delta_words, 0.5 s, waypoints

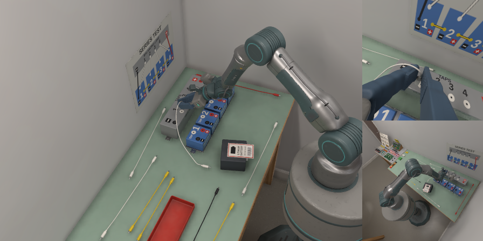R -90 1289 1251, -78 57 24, 29 0 96, 10. Camera 1447, -5 75 66, 100 7 0

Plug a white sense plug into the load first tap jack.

R left 9 down 24 away 22 cw 4 close 10
